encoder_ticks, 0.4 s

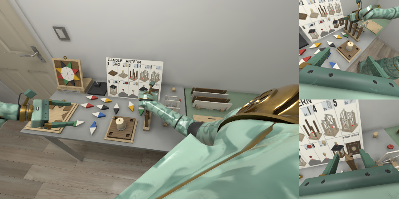R joints 16 17 -16 78 -14 -71 -87, 537 -405 952, 59 -60 -54, -71 -70 0, 63. L joints 62 12 -53 38 -103 94 -119, 557 44 1084, -14 -80 -58, -98 17 -1, 110. Torso joints 509. Base. Head -38 49. Camera 85 -48 1544, 52 -40 -76, -61 -79 0
2226,2245,1864,2930,1888,1237,1054,63,2757,2183,1440,2481,873,3122,697,110,509,0,0,2048,1617,2606

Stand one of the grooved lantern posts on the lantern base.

2228,2244,1857,2909,1875,1253,1066,63,2757,2182,1440,2480,873,3122,696,110,509,0,0,2048,1618,2605
